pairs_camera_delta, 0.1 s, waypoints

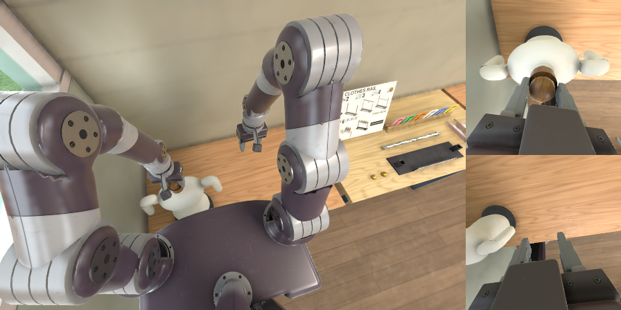R 63 -36 716, -1 47 88, 96 -25 14, 48. L -212 104 674, 0 50 87, 99 -9 5, 48. Base. Camera 1047, 0 -50 -87

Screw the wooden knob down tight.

R: position x=+0 y=+0 z=+0 rotation rx=+0.4 ry=-0.1 rz=+0.1 | L: position x=+0 y=+0 z=+0 rotation rx=-0.1 ry=-13.7 rz=-23.9 | base forward=+0 left=+0 turn_left=+0.0
